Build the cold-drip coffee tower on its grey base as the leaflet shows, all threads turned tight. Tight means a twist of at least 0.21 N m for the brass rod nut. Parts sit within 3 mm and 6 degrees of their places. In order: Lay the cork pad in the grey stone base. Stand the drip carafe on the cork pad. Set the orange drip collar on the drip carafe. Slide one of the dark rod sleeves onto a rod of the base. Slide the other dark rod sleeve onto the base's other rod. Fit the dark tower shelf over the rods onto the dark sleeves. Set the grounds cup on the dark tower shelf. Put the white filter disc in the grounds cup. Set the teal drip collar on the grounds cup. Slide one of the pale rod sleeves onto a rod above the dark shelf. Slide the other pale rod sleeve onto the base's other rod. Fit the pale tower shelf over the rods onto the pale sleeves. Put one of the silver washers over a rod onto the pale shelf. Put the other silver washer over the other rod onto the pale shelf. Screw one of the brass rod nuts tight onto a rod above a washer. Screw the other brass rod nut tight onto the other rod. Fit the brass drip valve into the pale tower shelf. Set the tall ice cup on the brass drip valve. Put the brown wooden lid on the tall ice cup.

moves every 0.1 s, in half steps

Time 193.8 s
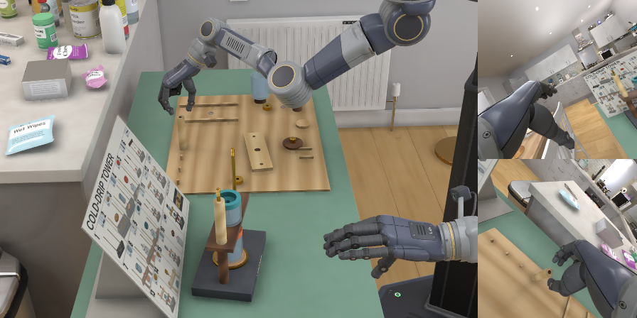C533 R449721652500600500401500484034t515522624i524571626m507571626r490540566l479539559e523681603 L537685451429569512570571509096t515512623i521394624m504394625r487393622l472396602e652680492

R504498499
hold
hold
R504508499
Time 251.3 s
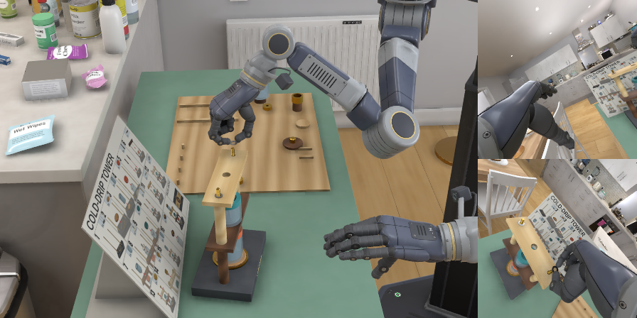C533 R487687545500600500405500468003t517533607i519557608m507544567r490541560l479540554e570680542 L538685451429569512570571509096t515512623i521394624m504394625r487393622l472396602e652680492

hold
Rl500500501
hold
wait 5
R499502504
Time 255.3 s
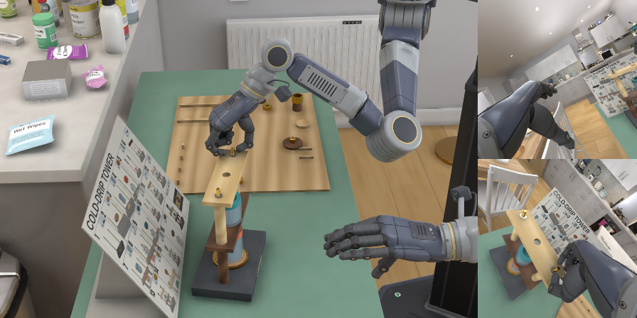C533 R486693546500600500406500467011t517528607i517565608m506544573r490540565l478540558e572683544 L538685451429569512570571509096t515512623i521394624m504394625r487393622l472396602e652680492

R503462503m500500501
R501456502
R503460501
R503468501
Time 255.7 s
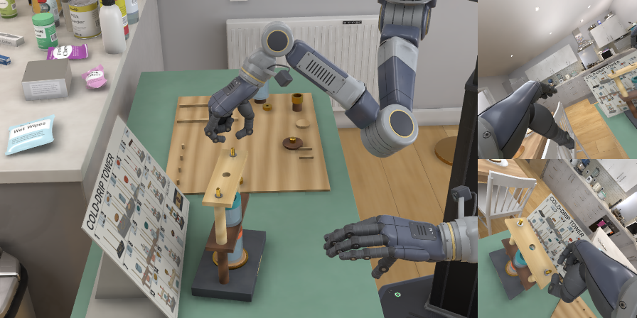C533 R487684546500600500406500467011t517528607i517565608m506544574r490540566l479539559e569679542 L538685451429569512570571509096t515512623i521394624m504394625r487393622l472396602e652680492

R501482502
hold
hold
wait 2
Rt500499501i500501502m500500501
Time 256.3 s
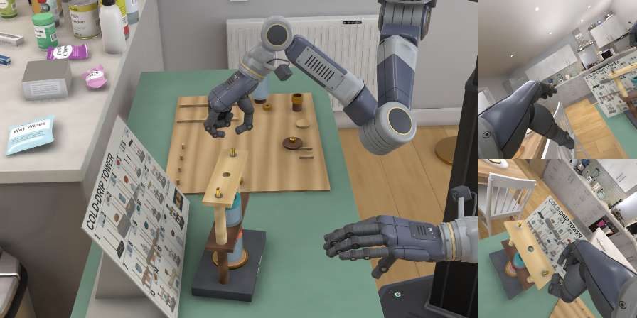C533 R486682546500600500406500467011t517528607i517566608m506544574r490540566l479539559e568677541 L538685451429569512570571509096t515512623i521394624m504394625r487393622l472396602e652680492

Rt501493509i499509511m500500511
Rt501482516i501523517m499514535
Rt501469515i504534513m499537546
Rt500470507i504526504m501557536
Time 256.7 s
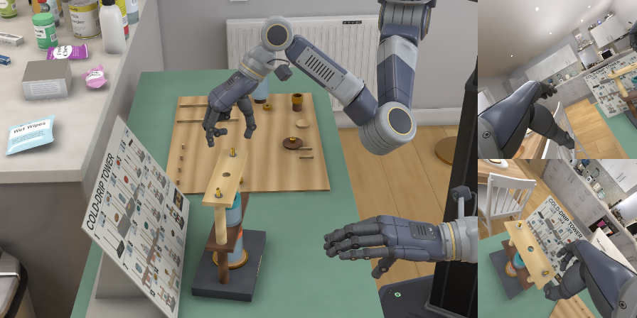C533 R486682546500600500406500467064t519503624i519597626m505567618r490540566l479539559e568677541 L538685451429569512570571509096t515512623i521394624m504394625r487393622l472396602e652680492

Rt498479501i505514499m501542517
Rt497490499i504506499m501525502
Rt497496499m500512499
hold
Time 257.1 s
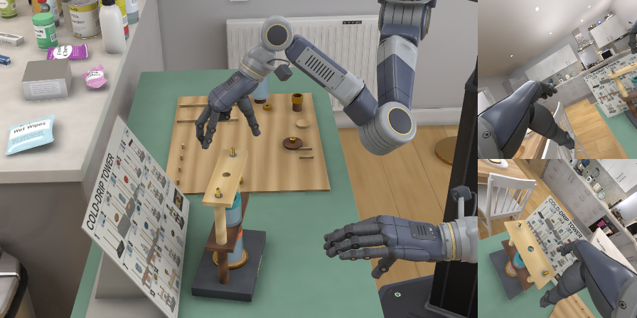C533 R486682546500600500406500467096t516488623i524604625m506605625r490540566l479539559e568677541 L538685451429569512570571509096t515512623i521394624m504394625r487393622l472396602e652680492

hold
hold
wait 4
R503502503t500502501i500499500m500499500
R503514518500502500500t500514501i500491500m500491500
